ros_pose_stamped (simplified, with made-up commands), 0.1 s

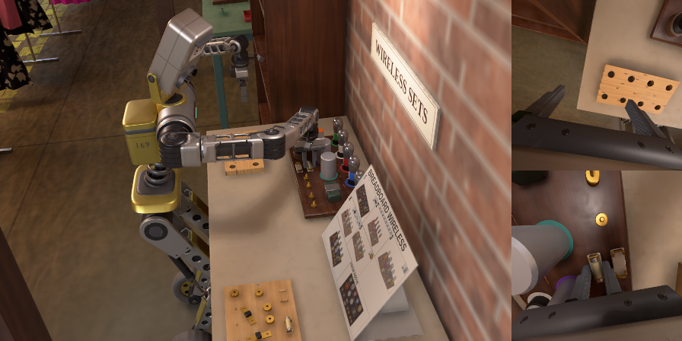R 502 25 42, 0 0 -100, -100 0 0, 23. L 290 370 192, 0 0 -100, 0 -100 0, 110. Base. Camera 241 -1636 1216, 3 82 -58, 99 -9 -7
right_pose: {position: {x: 0.5021, y: 0.0252, z: 0.0424}, orientation: {x: 0.707, y: -0.707, z: 0.000, w: 0.001}}
right_gripper: {position: 0.0227}
left_pose: {position: {x: 0.2900, y: 0.3697, z: 0.1916}, orientation: {x: 1.000, y: 0.000, z: 0.000, w: 0.000}}
left_gripper: {position: 0.1100}
base: {forward: 0.0000, left: 0.0000, turn_left: 0.000}

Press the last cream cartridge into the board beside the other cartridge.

right_pose: {position: {x: 0.5016, y: 0.0244, z: 0.0564}, orientation: {x: 0.707, y: -0.707, z: 0.000, w: 0.001}}
right_gripper: {position: 0.0267}
left_pose: {position: {x: 0.2899, y: 0.3697, z: 0.1916}, orientation: {x: 1.000, y: 0.000, z: 0.000, w: 0.001}}
base: {forward: -0.0002, left: 0.0000, turn_left: 0.000}
